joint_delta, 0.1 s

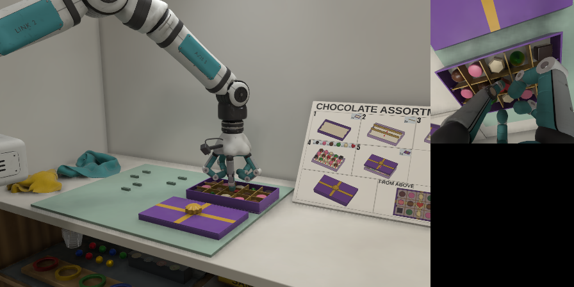R joints 17 55 76 0 50 -46, 679 -183 50, 0 0 -100, 87 49 0, 22, tips 0 -4 149, 26 -8 108, 16 22 108, -16 22 108, -26 -8 109. Torso joints 734. Base. Camera -159 -847 401, 74 64 -21, 65 -76 -1

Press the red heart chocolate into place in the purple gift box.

R498492499500508501498t500503498i500500500m500499500r500500501l500500501 B500500500
